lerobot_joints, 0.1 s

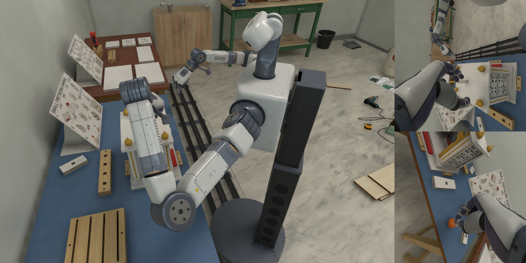R joints 53 66 -49 115 83 -60 -36, 526 -249 179, 33 -11 -94, 32 95 0, 0, tips 14 41 124, 17 53 126, 7 44 68, -10 41 60, -21 41 55. L joints 48 71 -2 122 121 -94 -55, 383 287 385, 47 -7 -88, 17 99 1, 48, tips 15 -15 124, 23 -78 125, 6 -79 125, -10 -40 66, -22 -40 59. Torso joints 686. Base. Camera -43 874 895, 30 -72 -63, -93 -37 -1
{"right_j1.pos": 53.1, "right_j2.pos": 66.3, "right_j3.pos": -49.0, "right_j4.pos": 115.4, "right_j5.pos": 82.7, "right_j6.pos": -60.4, "right_j7.pos": -35.9, "right_grip.pos": 0, "right_thumb_x.pos": 14.2, "right_thumb_y.pos": 41.4, "right_thumb_z.pos": 123.6, "right_index_x.pos": 17.1, "right_index_y.pos": 52.9, "right_index_z.pos": 125.6, "right_middle_x.pos": 6.5, "right_middle_y.pos": 43.6, "right_middle_z.pos": 67.9, "right_ring_x.pos": -9.7, "right_ring_y.pos": 41.5, "right_ring_z.pos": 60.4, "right_little_x.pos": -21.5, "right_little_y.pos": 40.7, "right_little_z.pos": 54.6, "left_j1.pos": 48.1, "left_j2.pos": 71.1, "left_j3.pos": -1.6, "left_j4.pos": 121.8, "left_j5.pos": 120.6, "left_j6.pos": -94.0, "left_j7.pos": -55.5, "left_grip.pos": 50, "left_thumb_x.pos": 15.1, "left_thumb_y.pos": -15.4, "left_thumb_z.pos": 124.5, "left_index_x.pos": 23.3, "left_index_y.pos": -77.9, "left_index_z.pos": 125.5, "left_middle_x.pos": 6.1, "left_middle_y.pos": -79.1, "left_middle_z.pos": 125.4, "left_ring_x.pos": -9.8, "left_ring_y.pos": -39.9, "left_ring_z.pos": 65.8, "left_little_x.pos": -21.6, "left_little_y.pos": -39.5, "left_little_z.pos": 59.3, "t1.pos": 685.7, "forward.pos": 0.0, "left.pos": 0.0, "turn_left.pos": 0.0}

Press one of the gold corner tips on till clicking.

{"right_j1.pos": 53.1, "right_j2.pos": 66.2, "right_j3.pos": -49.0, "right_j4.pos": 115.3, "right_j5.pos": 82.7, "right_j6.pos": -60.3, "right_j7.pos": -36.0, "right_grip.pos": 0, "right_thumb_x.pos": 15.0, "right_thumb_y.pos": 45.1, "right_thumb_z.pos": 122.6, "right_index_x.pos": 17.8, "right_index_y.pos": 49.4, "right_index_z.pos": 124.4, "right_middle_x.pos": 6.5, "right_middle_y.pos": 43.6, "right_middle_z.pos": 68.0, "right_ring_x.pos": -9.9, "right_ring_y.pos": 41.2, "right_ring_z.pos": 59.6, "right_little_x.pos": -21.2, "right_little_y.pos": 40.7, "right_little_z.pos": 54.7, "left_j1.pos": 57.3, "left_j2.pos": 66.1, "left_j3.pos": -15.1, "left_j4.pos": 115.3, "left_j5.pos": 115.2, "left_j6.pos": -97.4, "left_j7.pos": -49.7, "left_grip.pos": 32, "left_thumb_x.pos": 15.1, "left_thumb_y.pos": -24.3, "left_thumb_z.pos": 124.5, "left_index_x.pos": 23.4, "left_index_y.pos": -65.9, "left_index_z.pos": 125.5, "left_middle_x.pos": 6.1, "left_middle_y.pos": -67.0, "left_middle_z.pos": 125.4, "left_ring_x.pos": -9.9, "left_ring_y.pos": -40.4, "left_ring_z.pos": 66.0, "left_little_x.pos": -21.5, "left_little_y.pos": -39.6, "left_little_z.pos": 59.1, "t1.pos": 685.6, "forward.pos": 0.0, "left.pos": 0.1, "turn_left.pos": 0.0}
